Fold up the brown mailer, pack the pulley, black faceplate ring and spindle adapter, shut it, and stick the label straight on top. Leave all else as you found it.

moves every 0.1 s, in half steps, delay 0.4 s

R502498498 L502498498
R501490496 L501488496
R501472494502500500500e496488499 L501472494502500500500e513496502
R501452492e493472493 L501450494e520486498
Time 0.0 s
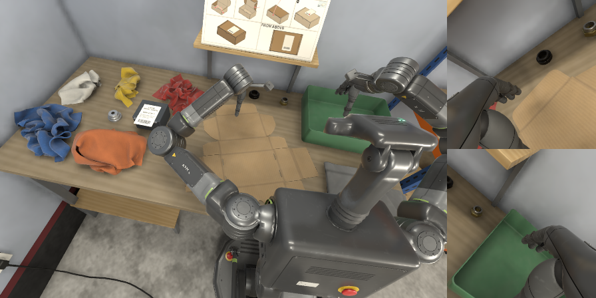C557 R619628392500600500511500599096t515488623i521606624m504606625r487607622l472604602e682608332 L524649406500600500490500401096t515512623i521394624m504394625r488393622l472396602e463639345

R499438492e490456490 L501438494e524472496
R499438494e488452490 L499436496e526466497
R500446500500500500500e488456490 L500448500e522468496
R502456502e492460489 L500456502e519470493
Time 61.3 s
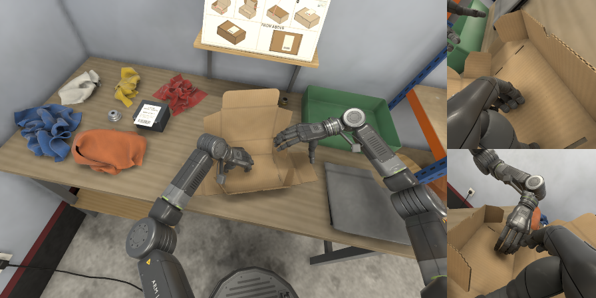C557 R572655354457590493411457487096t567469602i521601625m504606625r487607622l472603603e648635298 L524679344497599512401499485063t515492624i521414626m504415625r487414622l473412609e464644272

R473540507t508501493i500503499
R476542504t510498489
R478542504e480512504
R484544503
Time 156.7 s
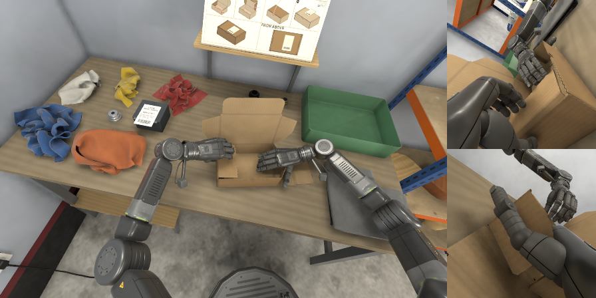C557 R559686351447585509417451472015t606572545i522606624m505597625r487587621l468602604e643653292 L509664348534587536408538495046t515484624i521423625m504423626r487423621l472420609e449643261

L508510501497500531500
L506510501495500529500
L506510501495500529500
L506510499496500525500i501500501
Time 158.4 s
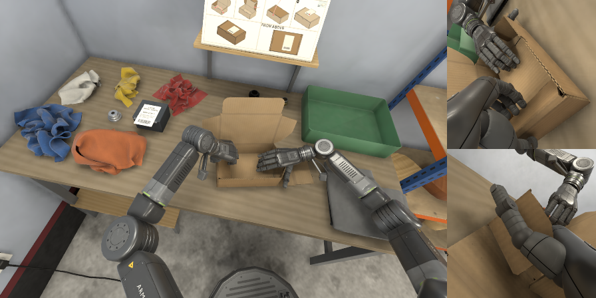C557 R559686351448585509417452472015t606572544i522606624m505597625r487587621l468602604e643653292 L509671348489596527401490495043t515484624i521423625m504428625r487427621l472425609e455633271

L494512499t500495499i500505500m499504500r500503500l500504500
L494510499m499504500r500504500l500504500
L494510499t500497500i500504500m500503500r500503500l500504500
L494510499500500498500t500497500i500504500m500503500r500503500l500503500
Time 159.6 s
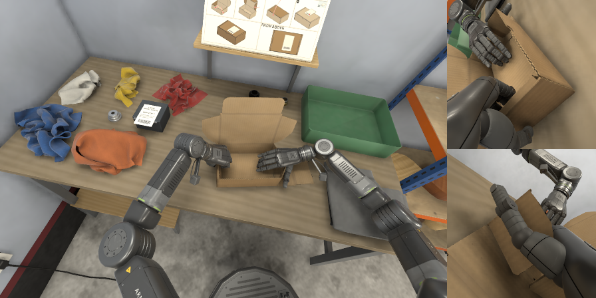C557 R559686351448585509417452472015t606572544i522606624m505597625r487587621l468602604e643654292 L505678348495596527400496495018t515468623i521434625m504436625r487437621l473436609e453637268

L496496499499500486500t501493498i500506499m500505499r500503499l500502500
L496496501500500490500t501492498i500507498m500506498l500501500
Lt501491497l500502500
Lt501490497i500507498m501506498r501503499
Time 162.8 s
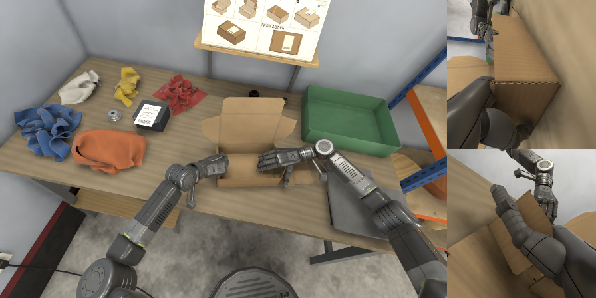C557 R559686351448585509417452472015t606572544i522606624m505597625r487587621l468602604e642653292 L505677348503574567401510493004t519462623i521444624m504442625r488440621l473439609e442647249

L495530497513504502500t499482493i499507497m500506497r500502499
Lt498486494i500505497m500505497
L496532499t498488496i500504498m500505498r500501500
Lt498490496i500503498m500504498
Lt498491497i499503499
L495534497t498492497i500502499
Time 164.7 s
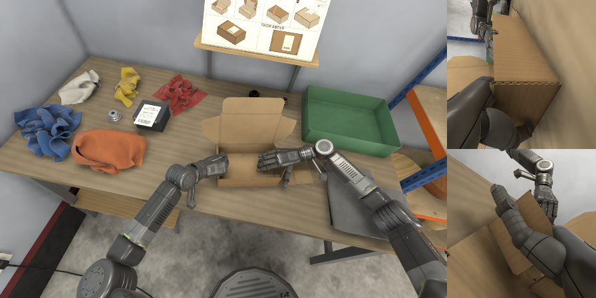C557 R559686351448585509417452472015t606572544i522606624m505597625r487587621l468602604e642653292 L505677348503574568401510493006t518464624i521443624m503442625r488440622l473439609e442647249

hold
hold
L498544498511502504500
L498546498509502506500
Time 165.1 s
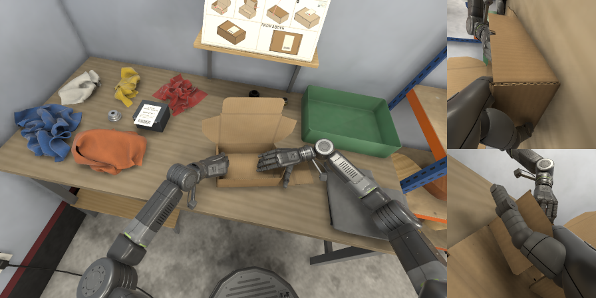C557 R559686351448585509417452472015t606572544i522606624m505597625r487587621l468602604e642653292 L505677348500574568400507493006t518463624i521443624m503442625r488440622l473440609e443647250

L498548498
hold
L496550499509504506500
L496552499
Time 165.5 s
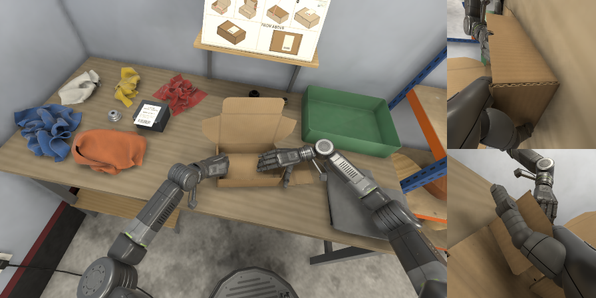C557 R559686351448585508417452472014t606572544i522606624m505597625r487587621l468602604e642653292 L505677348499573568400505493006t518464624i521443624m503442625r488441621l473440609e443647250

hold
L496554499509502504500
hold
hold
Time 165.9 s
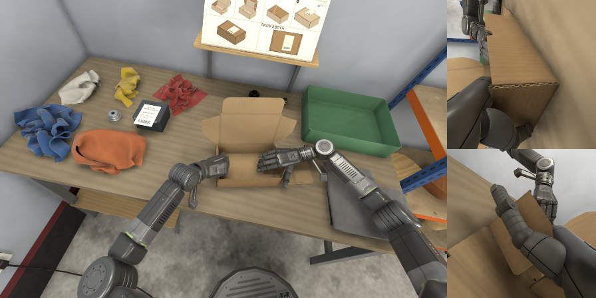C557 R559686350448585508417452472014t606572544i522606624m505597625r487587621l468602604e642653292 L505678348498573568400503493006t517464624i521443624m503443625r488441621l473441609e443646251

Lm501503499
hold
hold
R500518498
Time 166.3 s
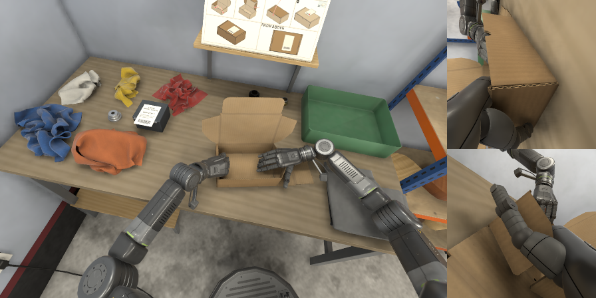C557 R559686350448585508417451472014t606572544i522606624m505597625r487587621l468602604e642653292 L505678348497574568400502493006t517464624i521443624m503443625r488441621l473441609e443646251

R500514498
R500510498
R500506500
R500504500t499502498m500497500
R498502500t499502497m499497500
R498502500t498504498m498497499
R498502502t495507504
Rt494507507m499497500
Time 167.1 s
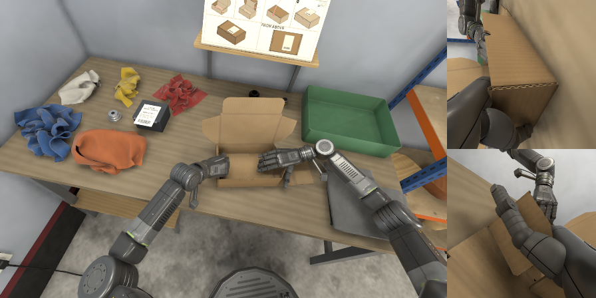C557 R559686350448585508417451472014t606572544i522606624m505595626r487587621l468602604e642653292 L505678348496574568400501493006t516464624i521444624m504443625r488441621l473441609e443646251

Rt493507511
Rt492505512
Rt491505513
Rt490505511
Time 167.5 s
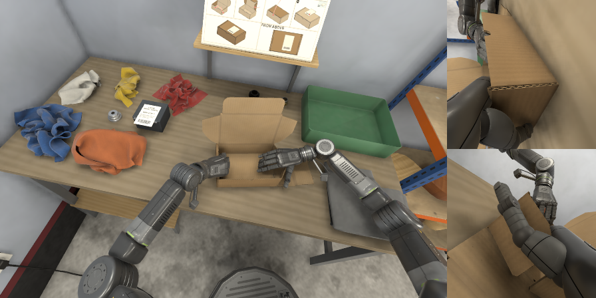C557 R559686350448585508417451473008t604576542i522606624m504592625r487587621l468602604e643654292 L505678348496574568400501493006t516464624i521444624m504443625r488441621l473441609e443646251

Rt490507506m500497500 Lt500495499i500501500m500502500
Rt491508503m500499500 Lt500499500i500501500m500501500
Rt492507501 Lt500501500i500499500m500499500r500499500l500499500
Lt500501500i500498500m500498500r500498500l500498500
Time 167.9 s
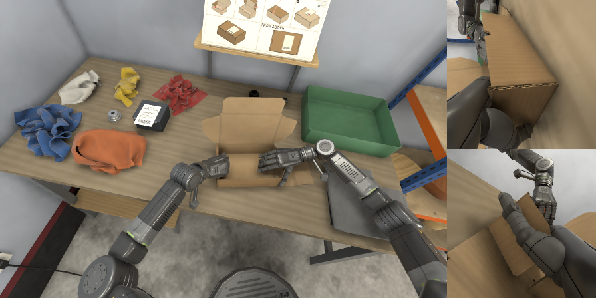C557 R559686350448585508417451473001t595583556i522606624m503592625r487587621l468602604e643653292 L505678348496574568400501493006t516464624i521444624m504443625r488441621l473441609e443646251

Lt500501500i500497500m500497500r500497500l500497500
Rt494505502 Lt500501499i500497500m500496500r500497500l500497500
Lt501502499i500497500m500496500r500496500l500496500
Lt501502499
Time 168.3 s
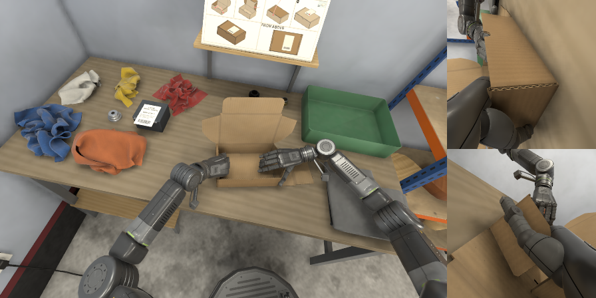C557 R560686350447585507417451472000t592585559i522606624m503591625r487587621l468602604e643654292 L505678348496574568400501493008t516466624i521443625m504443625r488441621l473440609e443646251

hold
Lt500501500i500499500m500498500l500498500
Rt494506501 Lt499501501i500498501m500498500l500498500
Li500497501m500498500
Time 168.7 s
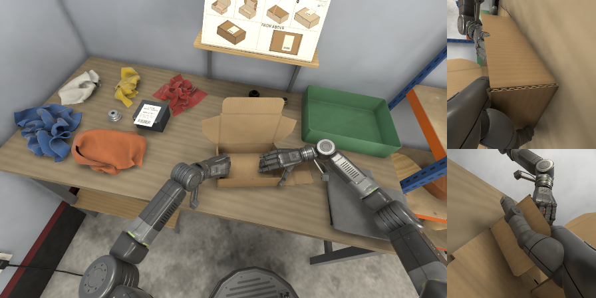C557 R560686350447585507417451472000t592585559i522606624m503591625r487587621l468602604e643653292 L506678348496574567400501493013t516468624i521441624m504440625r488438621l473437609e443646251

Lt499501501
hold
Li500499500
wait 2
L492550499t499504500i500496500m500496500r500495500l499496500
L494552499512502498500t499510500i500490500m500490500r500490500l499490500
L496550499513502494500t499515500i500485500m500486500r500489500l500485500
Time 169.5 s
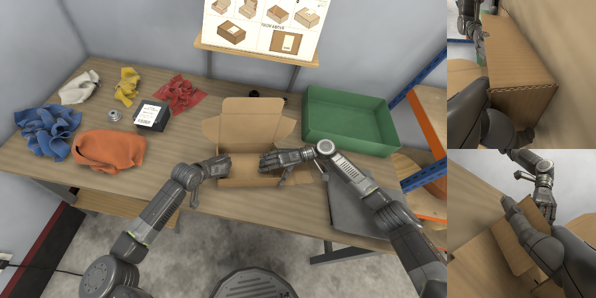C557 R560686350447585507418451472000t592586559i522606624m503591625r487587621l468602604e643653292 L506678348496574567400501493021t516471625i521436625m504436625r488435621l473433609e443646251

L496550501513502492500t500513500i500487500m500487500r500488500l501489500
L498550500514504489500r500491500l500493500
L500548500514504487500l500497500
L500548500516502485500
L500548500516502485500
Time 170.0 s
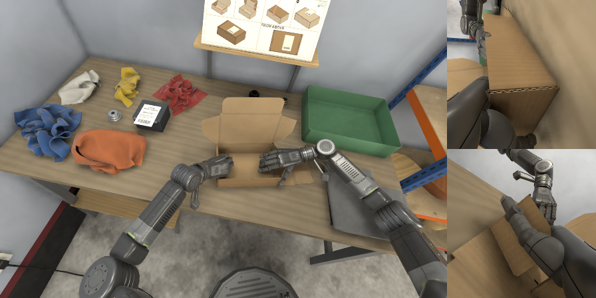C557 R560686350447585507418451472000t592586559i522606624m503591625r487587621l468602604e643653292 L506678348498573568400504492043t515482625i521424626m504424625r488425621l472421609e443647251

L500548500516502487500
Rt494507498 L502548500516502487500
Rt493509495 L502546500518502487500
Rt493509494 L502546500518504487500
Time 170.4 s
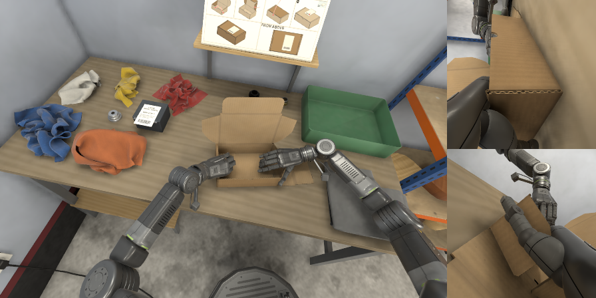C557 R560686350447585507418451472000t592586559i522606624m503591625r487587621l468602604e643654292 L507678348504572569401512492053t515487625i521419625m504419625r488418621l473417609e443649249

L502548500
Rt495504501
Rt496501507
hold
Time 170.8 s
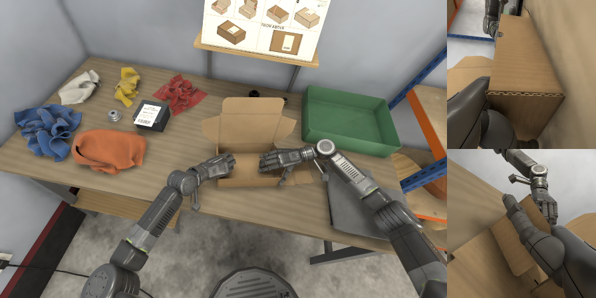C557 R560686350447585507418451472000t591589555i522606624m503591625r487587621l468602604e643654292 L508677349509568573403522492054t515488625i521419625m504419625r488418621l473416609e443651247

Rt496500508
R493502505t496500509
R493496505t496499510
R493492505t495500509
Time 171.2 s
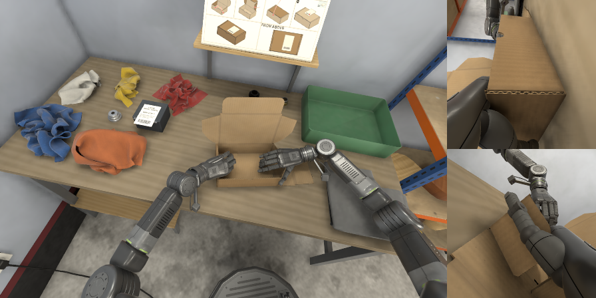C557 R560686350447585507418451472000t591589554i522606624m503591625r487587621l468602604e643654292 L508676349510566574403522493054t515488625i521419625m504419625r488418621l473416609e443651247

R493488505
R495488505t496502503
R495490505t497504498
R495494505t497506494
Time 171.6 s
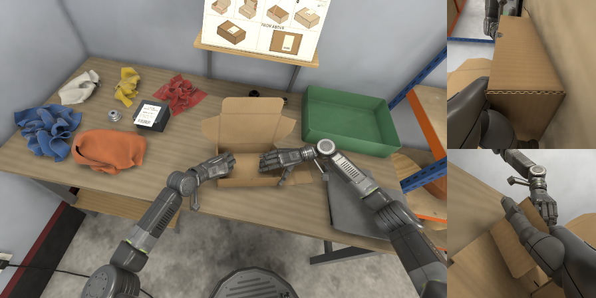C557 R560685350447585507418451472000t591586562i522606624m503590625r487587621l468602604e643653292 L508676350510566575403522493054t515488625i521419625m504419625r488418621l473416609e443651247

hold
Rt497506495
R497500505t497505495
Rt497505495
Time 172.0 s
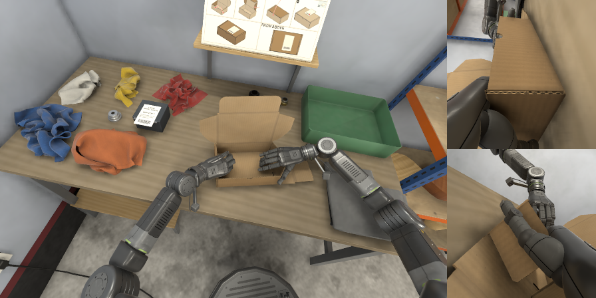C557 R559683350447585507417451472000t589586565i522606624m503590625r487587621l468602604e643653292 L508676349510567574403523493054t515488625i521419625m504419625r488418621l473416609e443651246

R497502505t497501502i500503499
R497508505
R497516505t498500504
R496520503t498500504
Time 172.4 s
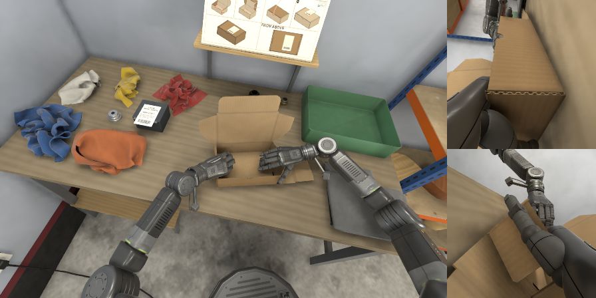C557 R559682350447585508417451472000t589591556i522606624m503590625r487587621l468602604e644653292 L508677349511567573403525492054t515488625i521419625m504419625r488418621l473416609e443652246

R496518503t498500505
R497516505t498499505
R497516505i500499500
Rt498500503
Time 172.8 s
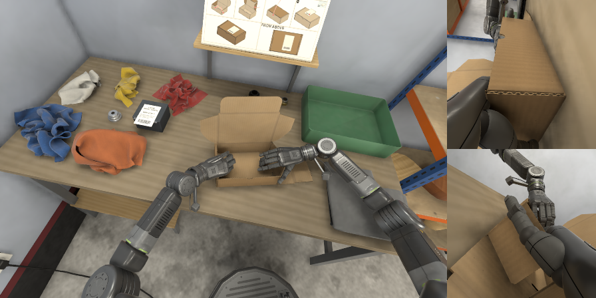C557 R559683350447585508417451473000t589590558i522609623m503590625r487587621l468602604e643653292 L508677349511567573403524493054t515488625i521419625m504419625r488418621l473416609e443652247

R494514503t498501501i500498500
Rt498503499i500495502
Rt498503500i500494502
Rt498503500i500494502
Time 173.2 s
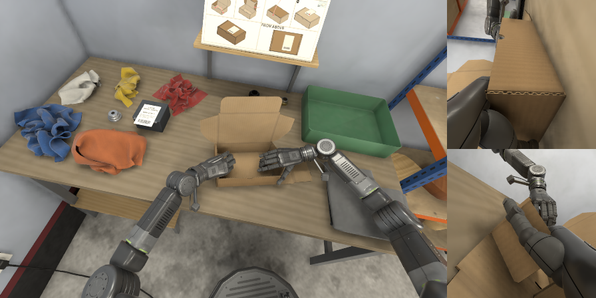C557 R560685350447585507417451473000t588588562i522608623m503590625r487587621l468602604e643654292 L508677349511567574403523493054t515488625i521419625m504419625r488418621l473416609e443652247

Rt497504497i500499500 Li500503501
Rt497503498i500499500 Li502503501
Rt497502500 Li502507500
Rt498501502i500498500 Li502507499
Rt498500504i500498500 Li501507499
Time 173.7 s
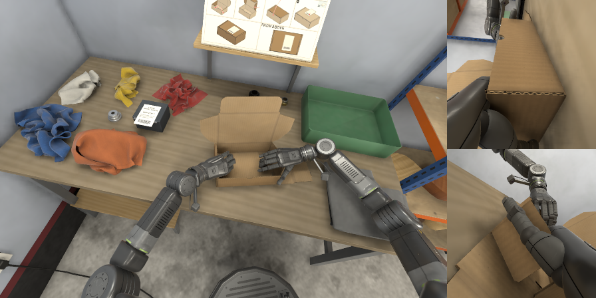C557 R559685350448585507417451473000t590588561i521602625m503590625r487587621l468602604e642653292 L508677349511567574403523493054t515488625i521419625m504419625r488418621l473416609e443652247

Rt498500504i500498500 Li500507499
Ri500497500 Li499506499
Rt498500503i500497500 Li499506499
Ri500497500 Li499506499
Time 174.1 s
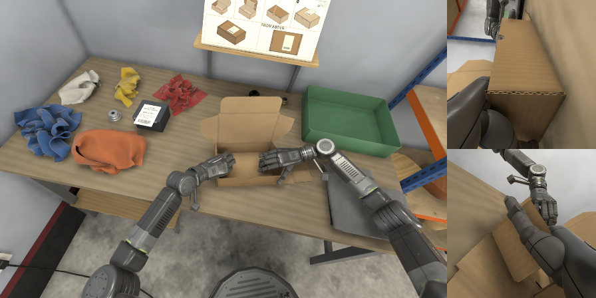C557 R559685350448585507417451473000t589590559i521600625m503590625r487587621l468602604e642653292 L508677349510567574403523493051t515488625i523425626m504419625r488418621l473416609e443651247

Ri500496500 Li500506498
R496512503t498502501 Li500506498
Rt498503499i500496500 Li499506498
Rt497503498 Li499506498
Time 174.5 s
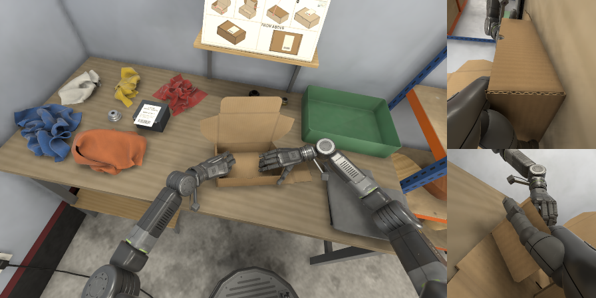C557 R559685350448585507417451473000t589588561i521597625m503590625r487587621l468602604e642653292 L508677349510567574403523493047t515488625i523433624m504419625r488418621l473416609e443651247

Rt497504497 Li499503500
Ri500497500 Li500506498
Rt498502500i499496501 Li500506498
Ri499496501
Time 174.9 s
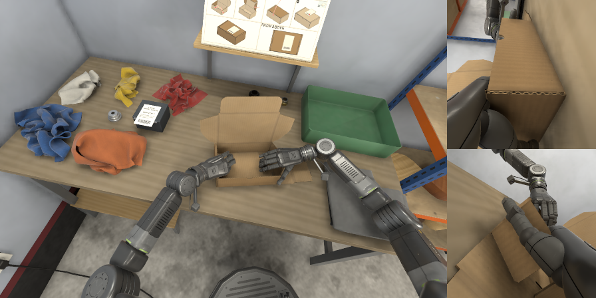C557 R559685350447585507417451473000t590588561i521593625m503590625r487587621l468602604e642653292 L508676349510567574403523493043t515488625i522440622m504419625r488418621l473416609e443651247

Rt498501503 Li499506497
Rt498500504 Li499506497
Li499506497
Li499505497
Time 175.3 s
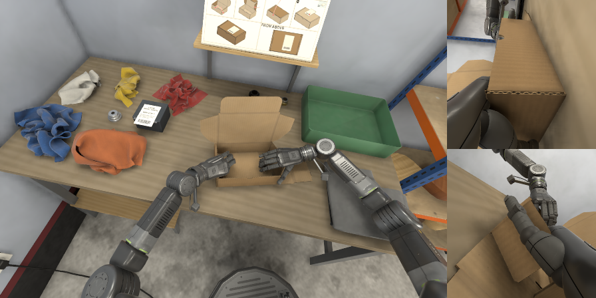C557 R559685350447585507417451473000t589590558i521591625m503590625r487587621l468602604e642653292 L508676349510567574403523493040t515488625i522447620m504419625r488418621l473416609e443651247

Li499505497
Li500505497
Li500505496
Li500505496
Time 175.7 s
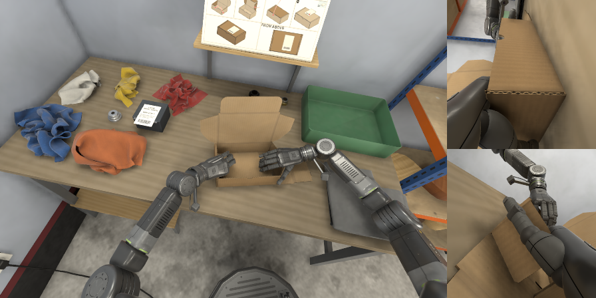C557 R559685350447585507417451473000t589589561i521590626m503590625r487587621l468602604e642654292 L508676349510567574403523493036t515488625i521454617m504419625r488418621l473416609e443651247

Li498505496
hold
L501548496
L501542496e507526481
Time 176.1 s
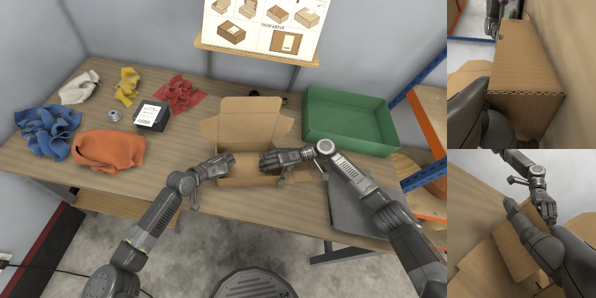C557 R559685350447585507417451473000t589589561i520590626m503590625r487587621l468602604e642654292 L508676349510567574403523493034t515488625i521459614m504419625r488418621l473416609e443651247

L502536498
L500530498
L500524498
L500520498
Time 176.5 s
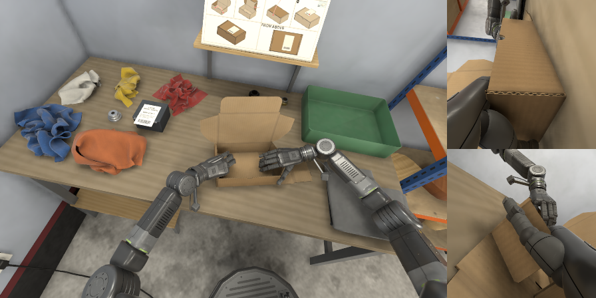C557 R559685350447585507417451473000t589589561i520590626m503590625r487587621l468602604e642654292 L508677349511567573403524493033t515488625i520460613m504419625r488418621l473416609e444652247

L499518496
hold
hold
hold
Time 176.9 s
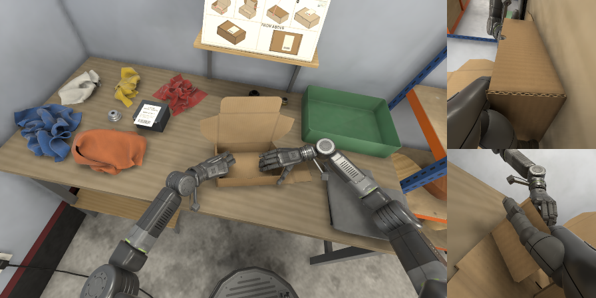C557 R559685350447585506417451473000t589588561i521590626m503590625r487587621l468602604e643654292 L508676349512567573403525492033t515488625i520461613m504419625r488418621l473416609e443651246

Li499506495
hold
Li499505495
hold
hold
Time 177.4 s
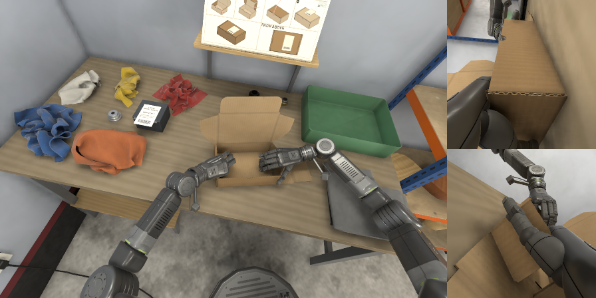C557 R559685350447585507417451473000t589588561i521590626m503590625r487587621l468602604e643653292 L508676349512566574404525493033t515488625i520461613m504419625r488418621l473416609e443651246

L497522496
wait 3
L497526496
L497530496
L497532496
L497536496
L497540496
L497542496
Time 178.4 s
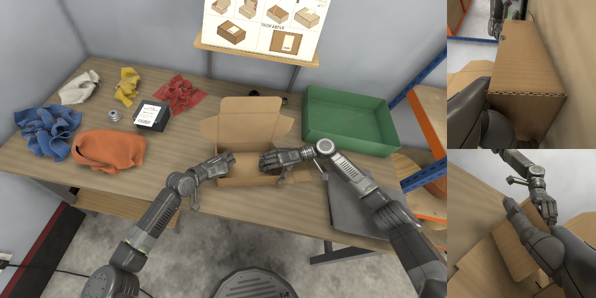C557 R559685350447585507417451473000t589588561i521590626m503590625r487587621l468602604e643653292 L508676350512566575404526493032t515488625i520462611m504419625r488418621l473416609e443652246

L495546497
L495548497
L495550497
L495552497
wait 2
L497554496
L499556496
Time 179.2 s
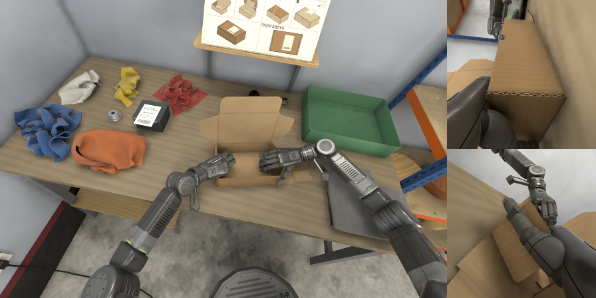C557 R559685350447585507417451473000t589589561i520590626m503590625r487587621l468602604e642653292 L508676349512567574404525492032t515488625i520461611m504419625r488418621l473416609e443652246

L501556496
L503558495
L503560495
L503560495
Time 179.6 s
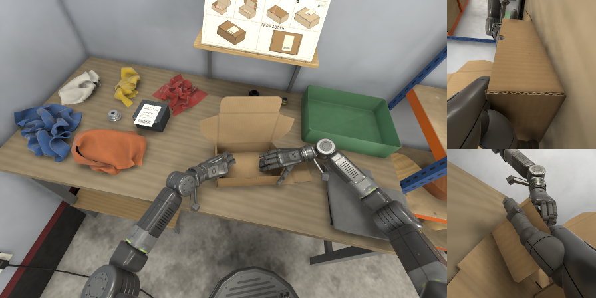C557 R559685350447585507417451473000t589589561i520590626m503590625r487587621l468602604e642653292 L508676349511566574403524493033t515488625i520461612m504419625r488418621l473416609e443651247

L504562497
L506564497
hold
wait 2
L503556495
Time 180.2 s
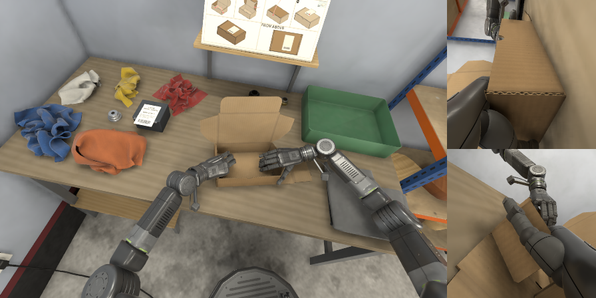C557 R559685350447585507417451473000t589589561i520590626m503590625r487587621l468602604e642653292 L508677350511567574403523494033t515488625i520461611m504419625r488418621l473416609e443651247

L503546495
L501536496
L502526498
L500516498
L500510498
hold
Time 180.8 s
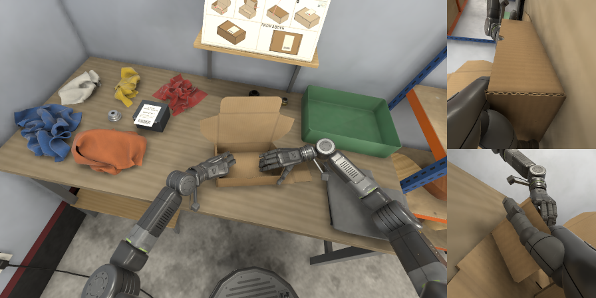C557 R559685350447585506417450473000t589589561i520590626m503590625r487587621l468602604e642654292 L508677349511567573403523493032t515488625i520461611m504419625r488418621l473416609e443651247

L500512498
hold
hold
hold
